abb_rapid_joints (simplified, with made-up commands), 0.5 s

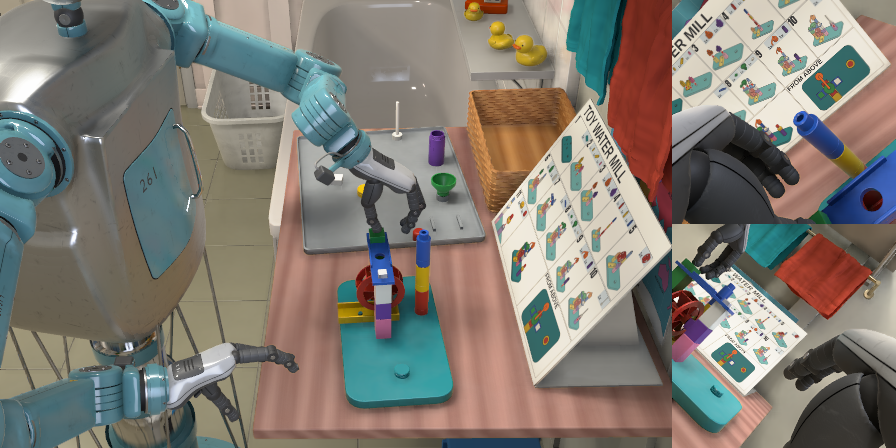R joints 46 74 -118 131 -79 -59 125, 310 -206 99, 60 30 -74, 66 34 67, 96, tips 15 -12 123, 21 106 124, 4 106 125. L joints 59 27 -68 117 26 -105 82, 458 103 171, 0 -1 -100, -98 -22 0, 30, tips 15 -24 125, 21 -69 126, 4 -69 125. Torso joints 397. Base. Camera 578 -925 930, -16 79 -59, 98 18 -4
T_ROB_R: MoveAbsJ [46.3,73.7,-117.6,130.7,-79.3,-58.8,124.6], v10, fine, tool0;
T_ROB_R: g_MoveTo 96.0;
T_ROB_R: Set_thumb [15.0,-12.0,123.1];
T_ROB_R: Set_index [21.2,105.7,124.2];
T_ROB_R: Set_middle [4.0,106.4,125.3];
T_ROB_L: MoveAbsJ [59.0,27.5,-67.5,117.4,25.7,-104.9,81.7], v10, fine, tool0;
T_ROB_L: g_MoveTo 30.2;
T_ROB_L: Set_thumb [14.8,-23.9,124.6];
T_ROB_L: Set_index [21.3,-69.1,125.7];
T_ROB_L: Set_middle [3.6,-69.1,125.4];
Set_torso [396.6];
Set_base [0.0,0.0,0.0];

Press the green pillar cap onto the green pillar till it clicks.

T_ROB_R: MoveAbsJ [46.5,73.7,-117.5,130.8,-79.0,-58.7,124.5], v10, fine, tool0;
T_ROB_R: Set_index [21.2,105.6,124.3];
T_ROB_R: Set_middle [4.0,106.3,125.3];
T_ROB_L: MoveAbsJ [59.2,27.7,-68.9,116.6,25.8,-104.2,81.9], v20, fine, tool0;
T_ROB_L: g_MoveTo 29.2;
T_ROB_L: Set_thumb [15.0,-24.6,124.7];
T_ROB_L: Set_index [21.2,-69.2,125.7];
T_ROB_L: Set_middle [3.6,-69.2,125.3];
Set_base [0.1,0.0,0.0];
